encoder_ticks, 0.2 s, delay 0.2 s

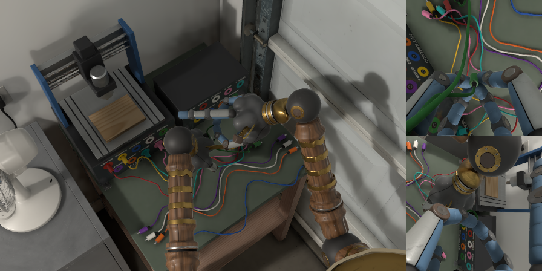R joints 24 22 -9 120 43 -100 41, 728 -239 1141, 59 50 -63, 77 -59 26, 0, tips 0 -7 164, 129 0 171, 0 8 164, -115 0 177. L joints -24 42 -11 63 18 -86 46, 770 -216 917, 16 -33 -93, -97 -21 -9, 11, tips 0 20 176, 12 -5 174, -1 -11 173, -5 4 170. Torso joints 450. Base. Camera 157 167 2301, 42 -27 -87, -58 -81 -3
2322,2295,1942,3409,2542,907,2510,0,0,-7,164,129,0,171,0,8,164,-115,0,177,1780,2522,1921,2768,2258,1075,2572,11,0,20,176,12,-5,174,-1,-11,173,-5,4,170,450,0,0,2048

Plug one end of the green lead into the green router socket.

2322,2295,1942,3408,2543,907,2510,0,0,3,157,129,0,172,0,-7,153,-115,0,177,1780,2522,1922,2767,2258,1076,2572,0,0,8,170,-2,1,166,0,2,166,1,0,166,450,0,0,2048
